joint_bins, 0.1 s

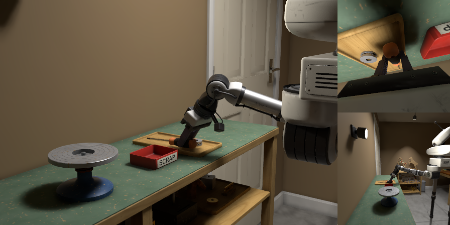R joints 88 78 -75 119 -106 80 -151, 719 -208 34, 52 3 -85, 0 100 4, 33. Torso joints 572. Base. Camera -30 855 405, 60 -78 -21, -79 -61 -1

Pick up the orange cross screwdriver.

124 131 135 127 137 133 141 46 128 128 128 128
